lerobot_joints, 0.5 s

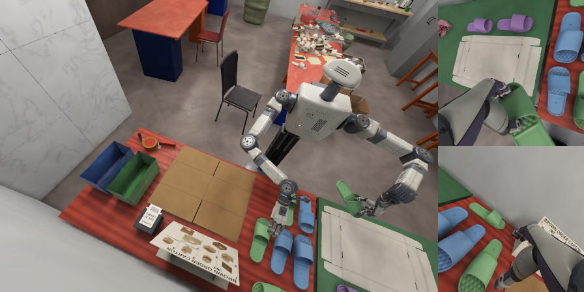R joints 60 17 -65 80 22 -69 55, 697 -36 216, 17 1 -99, 98 7 17, 96, tips 15 -11 123, 21 104 124, 4 106 126, -12 106 122, -28 104 102. L joints 67 78 -67 111 82 -92 80, 435 377 273, -37 -40 -84, -57 -62 54, 51, tips 16 -14 124, 21 -82 125, 4 -80 125, -12 -85 122, -27 -79 109. Torso joints 790. Base. Camera 1004 -352 1141, -57 -12 -81, -35 93 11
{"right_j1.pos": 60.3, "right_j2.pos": 17.1, "right_j3.pos": -65.1, "right_j4.pos": 79.8, "right_j5.pos": 22.4, "right_j6.pos": -68.8, "right_j7.pos": 54.6, "right_grip.pos": 100, "right_thumb_x.pos": 15.0, "right_thumb_y.pos": -11.2, "right_thumb_z.pos": 123.2, "right_index_x.pos": 21.1, "right_index_y.pos": 104.3, "right_index_z.pos": 124.4, "right_middle_x.pos": 4.0, "right_middle_y.pos": 106.1, "right_middle_z.pos": 125.7, "right_ring_x.pos": -12.5, "right_ring_y.pos": 106.5, "right_ring_z.pos": 121.9, "right_little_x.pos": -27.6, "right_little_y.pos": 104.0, "right_little_z.pos": 102.4, "left_j1.pos": 66.7, "left_j2.pos": 78.0, "left_j3.pos": -66.5, "left_j4.pos": 111.3, "left_j5.pos": 81.7, "left_j6.pos": -91.5, "left_j7.pos": 79.5, "left_grip.pos": 53, "left_thumb_x.pos": 15.5, "left_thumb_y.pos": -14.5, "left_thumb_z.pos": 124.4, "left_index_x.pos": 21.2, "left_index_y.pos": -81.6, "left_index_z.pos": 125.3, "left_middle_x.pos": 4.1, "left_middle_y.pos": -79.8, "left_middle_z.pos": 124.6, "left_ring_x.pos": -12.4, "left_ring_y.pos": -84.8, "left_ring_z.pos": 121.8, "left_little_x.pos": -27.1, "left_little_y.pos": -79.1, "left_little_z.pos": 109.5, "t1.pos": 789.8, "forward.pos": 0.0, "left.pos": 0.0, "turn_left.pos": 0.0}

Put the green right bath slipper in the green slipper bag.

{"right_j1.pos": 57.2, "right_j2.pos": 14.4, "right_j3.pos": -67.7, "right_j4.pos": 74.2, "right_j5.pos": 13.9, "right_j6.pos": -65.3, "right_j7.pos": 62.2, "right_grip.pos": 100, "right_thumb_x.pos": 14.9, "right_thumb_y.pos": -12.0, "right_thumb_z.pos": 123.0, "right_index_x.pos": 21.0, "right_index_y.pos": 105.9, "right_index_z.pos": 123.9, "right_middle_x.pos": 4.1, "right_middle_y.pos": 106.6, "right_middle_z.pos": 125.6, "right_ring_x.pos": -12.4, "right_ring_y.pos": 106.8, "right_ring_z.pos": 121.8, "right_little_x.pos": -27.5, "right_little_y.pos": 104.1, "right_little_z.pos": 102.4, "left_j1.pos": 66.7, "left_j2.pos": 78.1, "left_j3.pos": -66.5, "left_j4.pos": 111.3, "left_j5.pos": 81.8, "left_j6.pos": -91.6, "left_j7.pos": 79.5, "left_grip.pos": 37, "left_thumb_x.pos": 15.5, "left_thumb_y.pos": -23.5, "left_thumb_z.pos": 123.3, "left_index_x.pos": 20.9, "left_index_y.pos": -75.4, "left_index_z.pos": 124.9, "left_middle_x.pos": 4.1, "left_middle_y.pos": -79.7, "left_middle_z.pos": 124.5, "left_ring_x.pos": -12.2, "left_ring_y.pos": -82.6, "left_ring_z.pos": 121.6, "left_little_x.pos": -27.1, "left_little_y.pos": -78.9, "left_little_z.pos": 109.5, "t1.pos": 789.8, "forward.pos": 0.0, "left.pos": 0.0, "turn_left.pos": 0.0}
